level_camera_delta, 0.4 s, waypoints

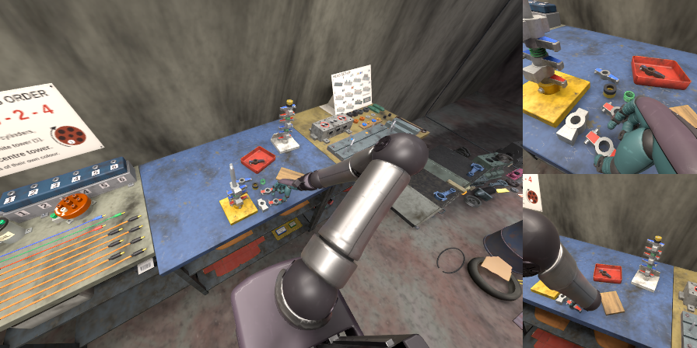R 76 744 509, -42 86 -28, -56 0 83, 26, tips 15 19 125, 15 76 125, 6 43 74, -10 40 67, -21 39 60. Base. Head -19 48. Camera 1639, 0 75 66, 100 0 0

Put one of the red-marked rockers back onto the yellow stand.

R498512499500499500499t500500500i501500501m500500500r500500500l501500499 E500500
